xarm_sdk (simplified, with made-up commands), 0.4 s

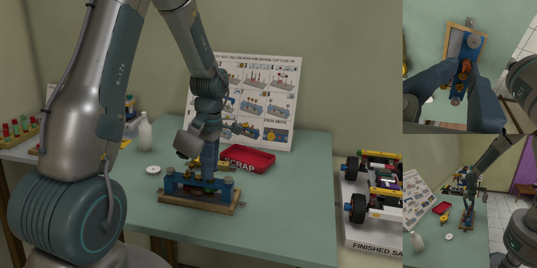R 417 -236 94, -5 1 -100, -93 36 5, 25. Base. Camera -412 -162 579, 91 -6 -40, -7 -100 0
arm.set_servo_cartesian([417.2, -235.6, 94.3, 177.3, -0.3, -111.1])
arm.set_gripper_position(233)
base.move(0.0, 0.0, 0.0)

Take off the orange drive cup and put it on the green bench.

arm.set_servo_cartesian([417.6, -236.0, 94.0, 177.2, -0.2, -111.1])
arm.set_gripper_position(119)
base.move(0.0, -0.2, 0.0)
